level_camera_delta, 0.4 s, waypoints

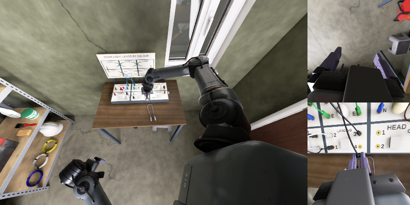R -67 741 564, -15 95 29, 98 9 19, 12. L -332 718 -8, 0 100 0, 36 0 93, 94. Base. Head -69 57. Camera 1668, 0 84 54, 100 0 0

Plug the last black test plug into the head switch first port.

R561501531548484506488 L500500500500500500500 B500500500 E500500
